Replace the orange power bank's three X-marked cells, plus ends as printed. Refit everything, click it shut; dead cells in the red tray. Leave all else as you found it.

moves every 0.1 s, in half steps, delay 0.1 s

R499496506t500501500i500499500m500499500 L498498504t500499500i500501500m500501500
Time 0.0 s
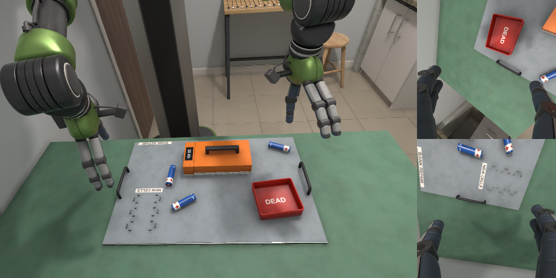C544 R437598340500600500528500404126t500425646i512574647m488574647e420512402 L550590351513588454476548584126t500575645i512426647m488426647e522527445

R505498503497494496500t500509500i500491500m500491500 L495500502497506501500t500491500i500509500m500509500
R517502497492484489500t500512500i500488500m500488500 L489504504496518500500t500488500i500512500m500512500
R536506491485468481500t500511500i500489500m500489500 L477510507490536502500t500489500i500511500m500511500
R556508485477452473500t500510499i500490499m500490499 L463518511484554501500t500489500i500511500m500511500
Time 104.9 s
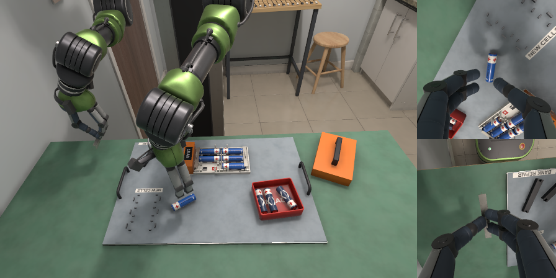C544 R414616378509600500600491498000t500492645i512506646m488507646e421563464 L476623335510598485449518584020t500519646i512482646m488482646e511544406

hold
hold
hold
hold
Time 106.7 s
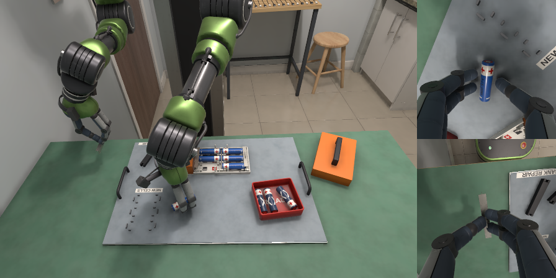C544 R415619378509600500600491498000t500492645i512506646m488507646e421566464 L476636335508599485451517585026t500522645i512479646m488479646e509542401

hold
Lt500495500i500505500m500505500
Lt500495500i500505500m500505500
Lt500495500i500505500m500505500
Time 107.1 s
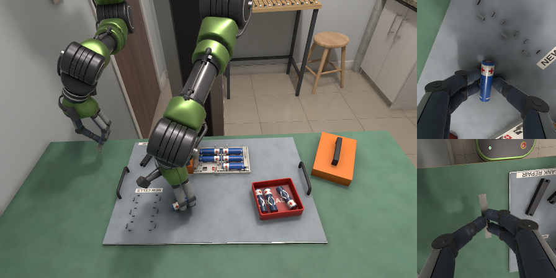C544 R415619378509600500600491498000t500492645i512506646m488507646e421566464 L477636335508599485451517585015t500516646i512484647m488484647e509542401

Lt500498499i500501499m500501499
Lt500495498i500503499m500503499
Lt500492496i500506497m500505497
Lt500491496m500507497
Li500507498
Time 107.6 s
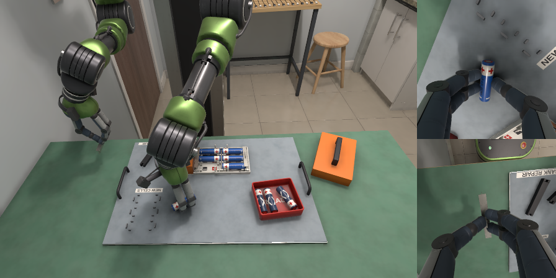C544 R415619378509600500600491498000t500492645i512506646m488507646e421566464 L477636335509598485451517585013t500515645i512485647m488485646e509542402

Lt500492497i500507498m500507498
hold
hold
hold
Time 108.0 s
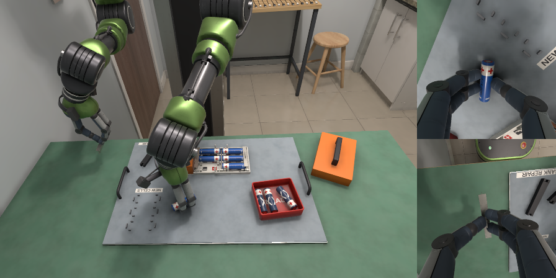C544 R415619378509600500600491498000t500492645i512506646m488507646e421566464 L476636335509598485451517585013t500515645i512485647m488485646e509542402

L502484502
L502468502500502500500
L505464507503516496500
L506468511505532493500
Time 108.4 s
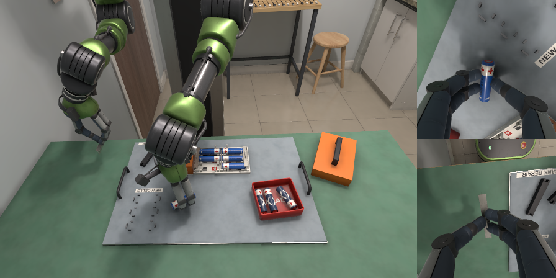C544 R415619378509600500600491498000t500492645i512506646m488507646e421566464 L477632335509599485453517587013t500515645i512485647m488485646e510544404

L510476518510556489500
L513480522510574487500
L515486524496584489500
L516490529479588493500
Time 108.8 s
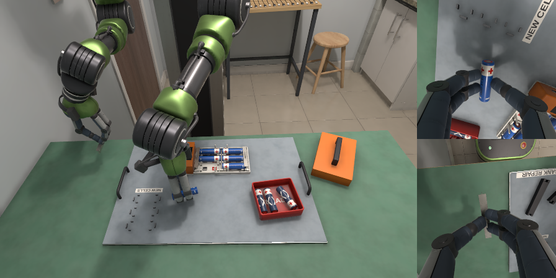C544 R414619378509600500600491498000t500492645i512506646m488507646e421566464 L478629337509598484492516598013t500515645i512485647m488485646e508544405

L519492533471592490500
L521492535474598484500
L519492533483602475500
L518496531497602467500
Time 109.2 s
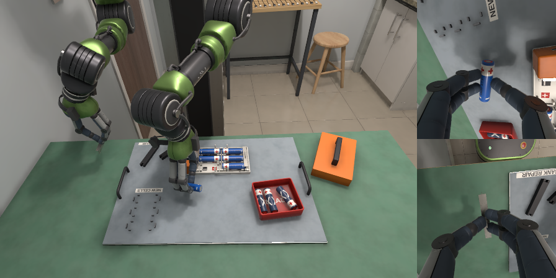C544 R415619378509600500600491498000t500492645i512506646m488507646e421566464 L482628343502594466550528582013t500515645i512485647m488485646e512556422

R500500500 L516496527510602461500
L517496525523600457500
L517496523539596457500
L515496522553590457500
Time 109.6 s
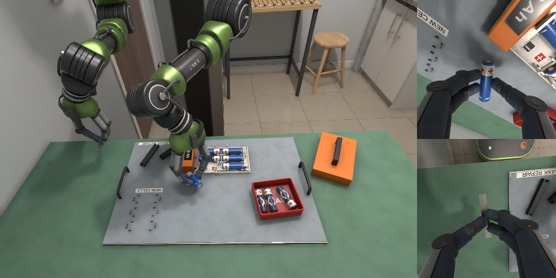C544 R414619378509600500600491498000t500492645i512506646m488507646e421566464 L485627347506597476593504538013t500515645i512485647m488485646e511557426

L515496522560588464500
L515496524559590470500
L518496527549596481500t500493498i500508497m500508497
L518496529540602490500
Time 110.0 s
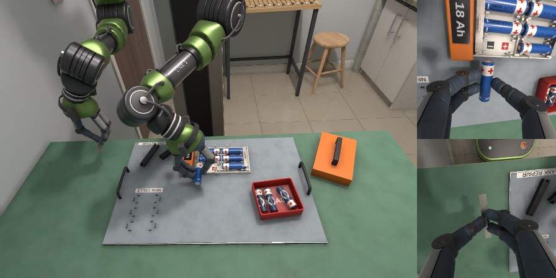C544 R414619378509600500600491498000t500492645i512506646m488507646e421566464 L487627351519598503596482480013t500515645i512485647m488485646e507555423

L522496532535606497500
L522494532532606501500
L522496532534606503500
L520496529534606505500
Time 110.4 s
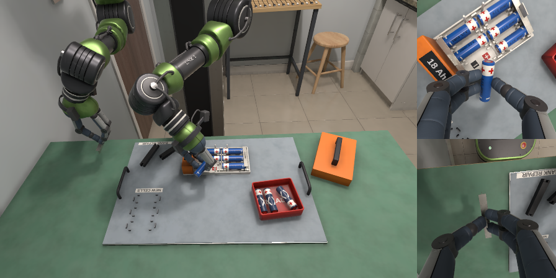C544 R415619378509600500600491498000t500492645i512506646m488507646e421566464 L491626357524597510563492423013t500515645i512485646m488485646e515561435

L519496525534598505500
L517496523529586506500
L513496518523566506500
L510498516518548505500
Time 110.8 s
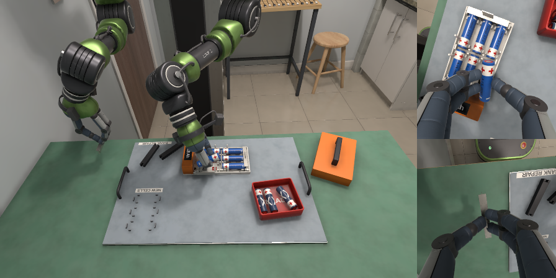C544 R415619378509600500600491498000t500492645i512506646m488507646e421566464 L494626361527595514514511402013t500515645i512485646m488485646e522564443

L505498509510528503500
hold
hold
hold
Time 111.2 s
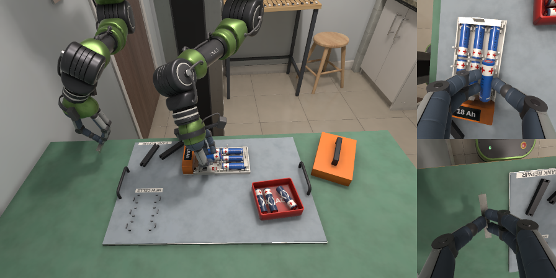C544 R415619378509600500600491498000t500492645i512506646m488507646e421566464 L494626362528595515501515401013t500515645i512485646m488485646e523564445

L502510502
L504522503
L504530503
L502530500
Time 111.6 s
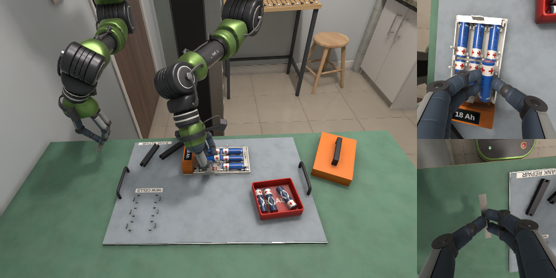C544 R415619378509600500600491498000t500492645i512506646m488507646e421566464 L494629362528595515501515401013t500515645i512485646m488485646e523564444

L502526502
L500516502
L498508502
L496502501500500502500
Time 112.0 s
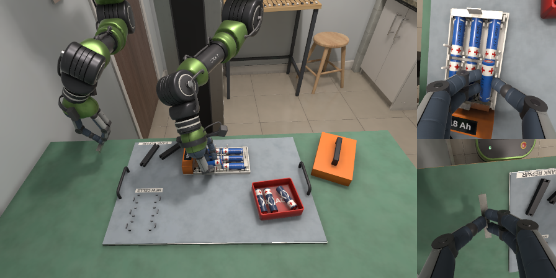C544 R415619378509600500600491498000t500492645i512506646m488507646e421566464 L494633362528595515502515401013t500515645i512485646m488485646e523564444

L496502501499500504500
L495502503499500508500
L498502502500500510500
L498500502500500512500
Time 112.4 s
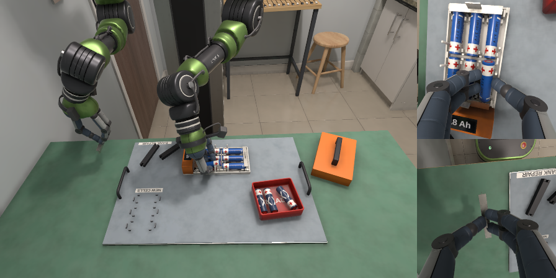C544 R415619378509600500600491498000t500492645i512506646m488507646e421566464 L493633362525596515501515401013t500515645i512485646m488485646e523564444

L498500502500500512500
L498500502500500510500
hold
hold
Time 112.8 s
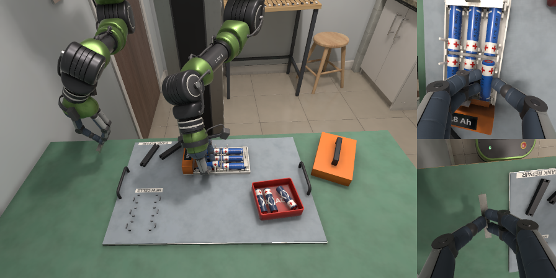C544 R415619378509600500600491498000t500492645i512506646m488507646e421566464 L493634362518597515500516401013t500515645i512485646m488485646e524564445

hold
L500500502t500494498i500505498m500505498
Lt500498499i500502499m500502499
Lt500501500i500499500m500499500
Lt500502500i500498500m500498500
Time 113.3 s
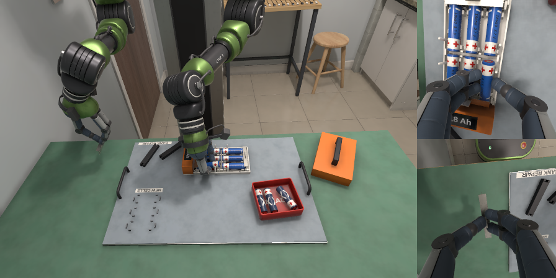C544 R415619378509600500600491498000t500492645i512506646m488507646e422566464 L493634362518597515500516401013t500516645i512485646m488485646e524564445

hold
hold
L502498502
L502494502
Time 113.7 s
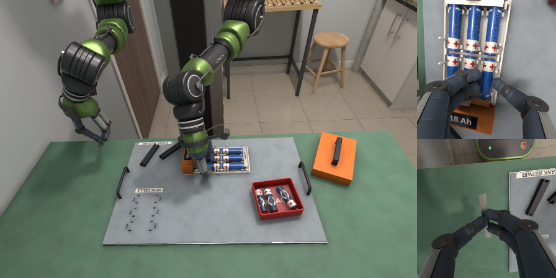C544 R415619378509600500600491498000t500492645i512506646m488507646e421566464 L493634362518597515500516401016t500516645i512483646m488483646e524564445

L502490502t500502500m500501500
Rt500508497m500496499 L502484502m500501500
L498482500499500504500m500500501
L483486491500500516500m500499500
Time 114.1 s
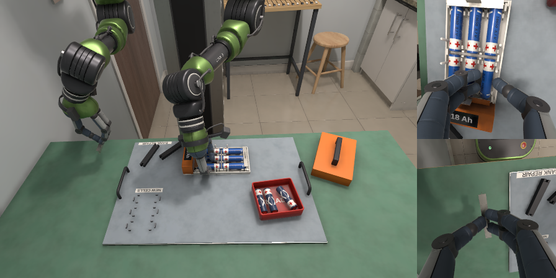C544 R415619378509600500600491498000t500493645i512506646m488507646e421566464 L493632362518597515500516401018t500518645i512483646m488484646e525564446

Rm500494498 L472494486502500529500m500499500
L472502486500502524500
L483506491
L494506499499500504500
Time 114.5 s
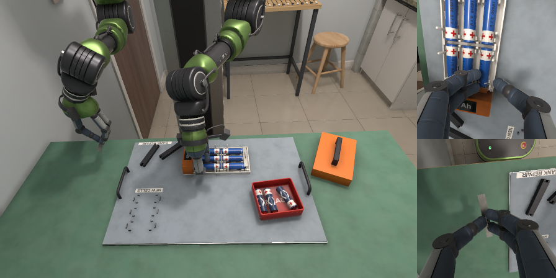C544 R415619378509600500600491498000t500493645i512506646m488508647e421566464 L488631360505599516497516401018t500518645i512483646m488483646e525564445

L500504502
L504504503
R504500503 L508502501
R516500500 L508498501
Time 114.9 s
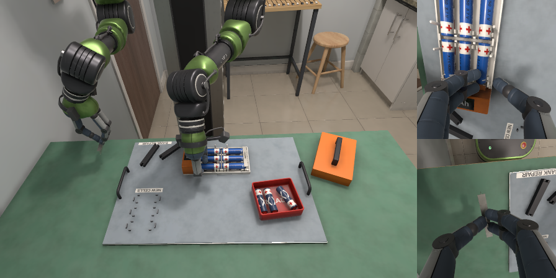C544 R415619378509600500600491498000t500493645i512506646m488508647e421566464 L488632359504599516497516401018t500518645i512483646m488483646e525564445

R535498497 L506490503
R566498494 L504478503
R592498492 L506466503
R621496492498502500500 L524464504500492500500
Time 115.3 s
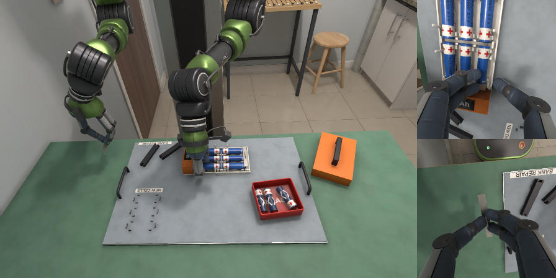C544 R420619377509600500600491498000t500493645i512506646m488508647e421566463 L489631359504599516497516401019t500518645i512483646m488483646e525564445

R639496488494504497500i500495498m500493497 L547470507498484500500
R649496490489504494500 L581478510498472500500
R653496489481504491500 L609484512496464501500
R653498489480502487500 L631488514496456501500
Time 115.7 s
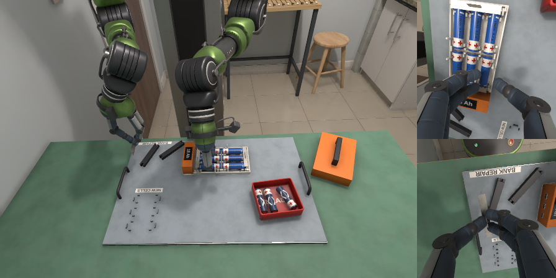C544 R443619375509600496600491497000t500493645i512506646m488507647e424565457 L496625360503599515506515401019t500518645i512483646m488483646e527565448

R653498489480502485500 L641490515496452499500
R651498488486502484500 L647490516496450499500
R652498486490504486500 L647490516496448499500
R650500486496502489500 L647490516498448500500
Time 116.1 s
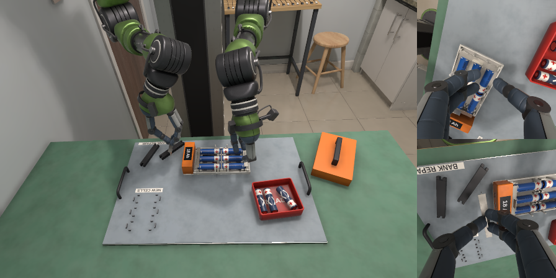C544 R474619372517597484598483497000t500493645i512506646m488507647e432564449 L524623363497599513537513408019t500518645i512483646m488483646e532566458

R642504487501502494500 L648490514498448500500
R619518487512502502500 L649490516500448500500
R591530489521500511500 L649488516500450500500
R553534494522500515500 L647488516500450500500
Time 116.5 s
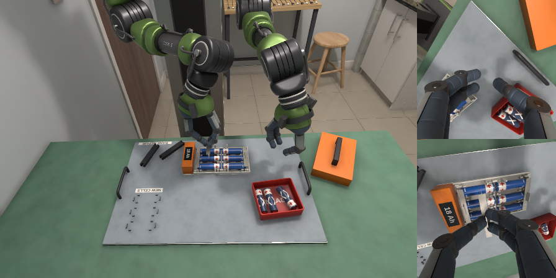C544 R498621370518597486598481495000t500493645i512506646m488507647e447559436 L550621365492599510564513424019t500518645i512483646m488483646e532566458

R526528500520500515500 L643490515502450500500
R506516503 L631490514502454500500
R500506502 L611490513502462500500
L584490508502472500500
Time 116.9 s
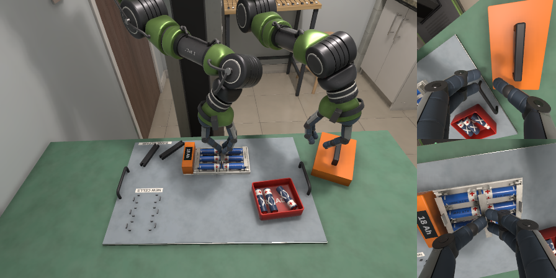C544 R503626369510599497599490493000t500493645i512506646m488507647e454554430 L575620367488599508583515446019t500518645i512483646m488483646e535565452

L557494509502480500500
L532496503500488500500
L512498502
hold
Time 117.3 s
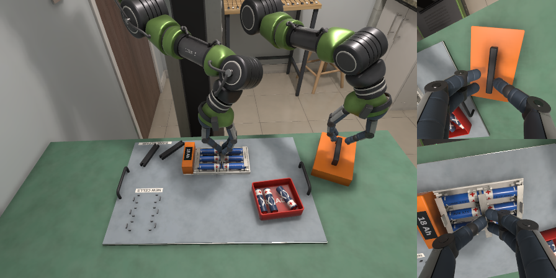C544 R503626369510599497599490493000t500493645i512506646m488507647e454554430 L585619368486599507589516456019t500518645i512483646m488483646e537565449

hold
hold
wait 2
R496498501
L498498502
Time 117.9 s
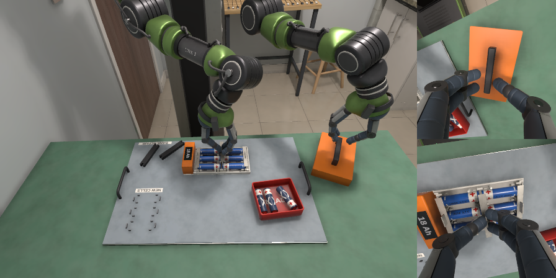C544 R503626369510599497599490493000t500493645i512506646m488507647e454554430 L585619368486599507589515457019t500518645i512483646m488483646e537565449

R496500501
hold
hold
hold
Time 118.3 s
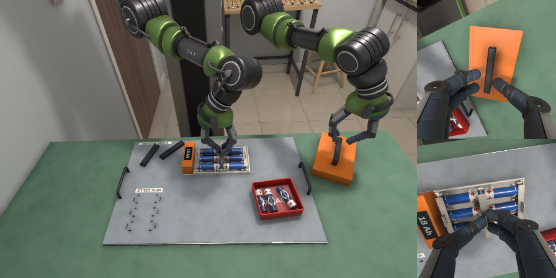C544 R503626369510599497599490493000t500493645i512506646m488507647e454554430 L585619368486599507589515457019t500518645i512483646m488483646e537565449

R500498502502500500500
R500502502503502507500
R500508500504506511500 L498496502
R498510500
R498510500 L498498502
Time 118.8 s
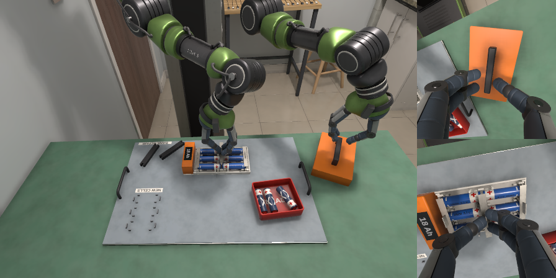C544 R503627369506600499599494491000t500493645i512506646m488507647e456552428 L585619368486599507589515457019t500518645i512483646m488483646e537565449

R498510502
R498510502
R497510504
R497510504
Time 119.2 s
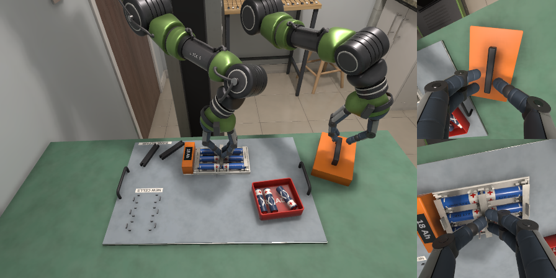C544 R503629369505600499599495491000t500493645i512506646m488507647e457551427 L585619368486599507589515457019t500518645i512483646m488483646e537565449

R500510502m500492496
R500510502
hold
hold
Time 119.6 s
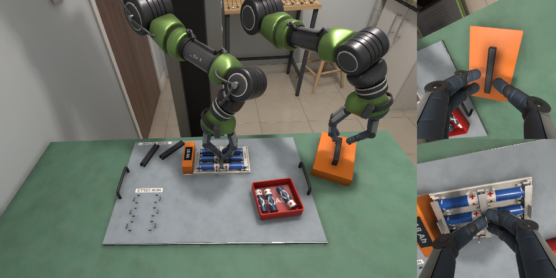C544 R503631369505600499599495491000t500493645i512506646m488507646e458551426 L585619368486599507589515457019t500518645i512483646m488483646e537565449

Rt500506497i500497499m500494497
Rt500504498m500495498
hold
Rt500503498i500498499m500496498 Lt500505500i500495500m500495500
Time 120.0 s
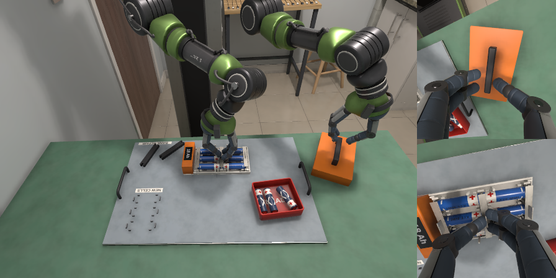C544 R503631369505600499599495491000t500492645i512507646m488507646e458551426 L585619368486599507589515457019t500518645i512483646m488483646e537565449

R498498502t500501500i500499500m500499500 Lt500508500i500492500m500492500
R498496502t500499500i500501500m500501500 Lm500493500
R498490502t500498500i500502500m500502500
R498482502t500497500i500504500m500504500
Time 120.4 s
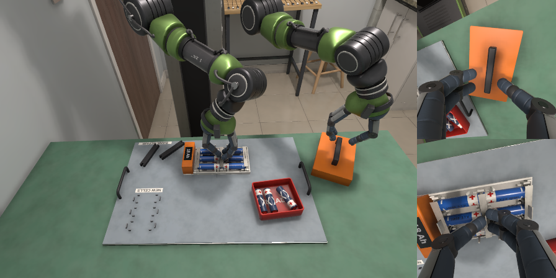C544 R503631369505600499599495491000t500491645i512508647m488508646e458551426 L585619368486599507589515457033t500526645i512476646m488475646e537565449

R498470502t500496500i500505500m500505500
R498464502t500496500i500505500
R498472502t500497500
Rt500498500
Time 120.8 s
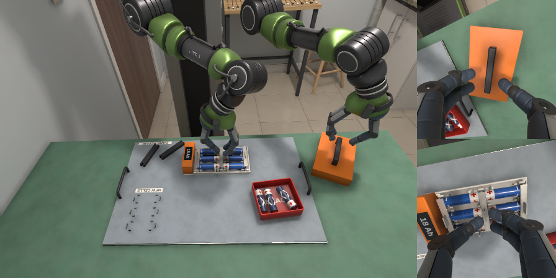C544 R503626369505600499599495491009t500487645i512512646m488513646e457552427 L585619368486599507589515457034t500526645i512475646m488475646e537565449

Ri500501500m500501500
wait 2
R487492504496494497500t500491500i500509500m500509500
R473484506492484497500t500483500i500517500m500517500
R440484511496464501500t500476500i500524500m500524500
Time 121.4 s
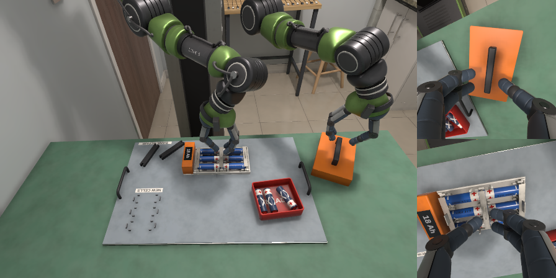C544 R502625369505600498600494493019t500481645i512517647m488518647e454554430 L585619368486599507589515457034t500526645i512475646m488475646e537565449

R409488515499444506500t500473500i500527500m500527500
R374496520501422508500t500473500i500528500m500528500
R351498522501408508500t500478500i500522500m500522500
R336500526499400506500
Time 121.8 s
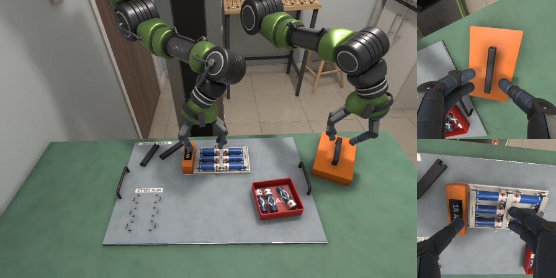C544 R485623371504600499596496529082t500450646i512549647m488549647e438562443 L585619368486599507589515457034t500526645i512475646m488475646e537565449

R336500526497398506500
R349506524497406506500
R371514521497420506500
R413526515497444504500
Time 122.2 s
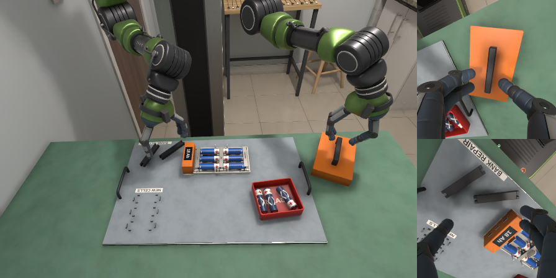C544 R457624375501600500563499578100t500440646i512558647m488558647e420566464 L585619368486599507589515457034t500526645i512475646m488475646e537565449

R450532509498468502500
R479526503498486502500
hold
hold
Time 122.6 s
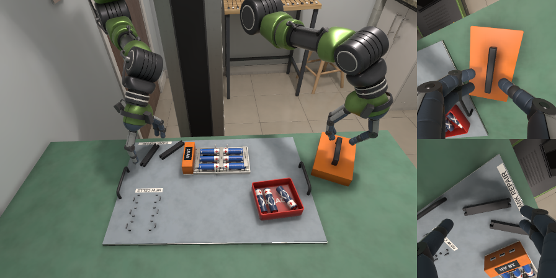C544 R448629377500600500546500589100t500440646i512558647m488558647e418565470 L585619368486599507589515457034t500526645i512475646m488475646e537565449

R499500504500500500500
hold
R500502502
R500514502
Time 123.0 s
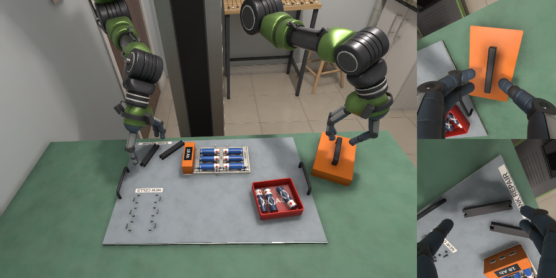C544 R448629377500600500546500589100t500440646i512558647m488558647e418565470 L585619368486599507589515457034t500526645i512475646m488475646e537565449

R500530500502502500500
R500542502
R498542502
R498528502
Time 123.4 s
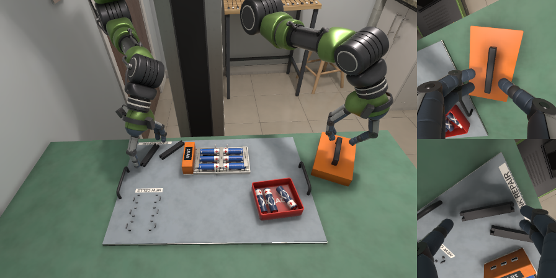C544 R448635377500600501546500589100t500440646i512558647m488558647e418565468 L585619368486599507589515457034t500526645i512475646m488475646e537565449

R498512502
R500502502
hold
hold
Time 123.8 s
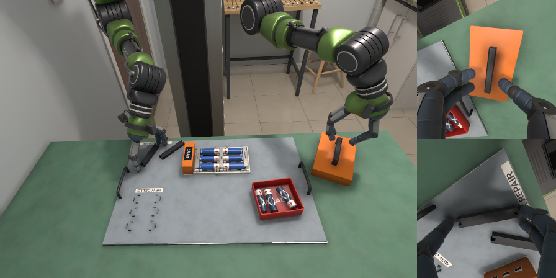C544 R448637377500600501546500589100t500440646i512558647m488558647e418565468 L585619368486599507589515457034t500526645i512475646m488475646e537565449

Rt500508500i500493500m500493500
Rt500512500i500489500m500489500
Rt500511500i500489500m500489500
Rt500503500i500497500m500497500
Rt500508500i500492500m500496500
